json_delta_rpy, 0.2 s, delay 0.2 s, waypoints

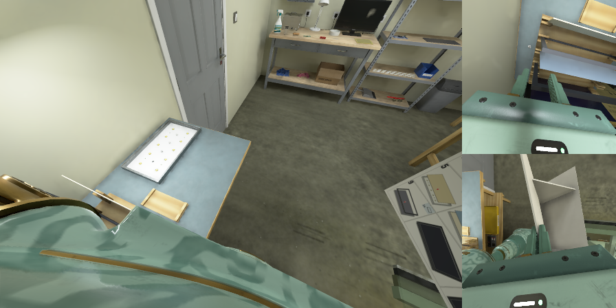R 324 -463 457, 39 19 -90, 26 -96 -9, 3. L 19 660 319, 0 0 -100, 0 -100 0, 39. Base. Head 22 51. Camera 88 28 680, 58 24 -78, 37 -93 0

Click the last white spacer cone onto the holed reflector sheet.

{"right": {"position": {"x": -0.5, "y": -0.3, "z": 0.6}, "rotation": {"roll": -0.1, "pitch": 0.0, "yaw": 0.0}, "grip": 0.00}, "left": {"position": {"x": -0.3, "y": 0.2, "z": -0.1}, "rotation": {"roll": 0.2, "pitch": 0.0, "yaw": 0.2}}, "base": {"forward": -10.0, "left": 7.1, "turn_left": -1.3}}
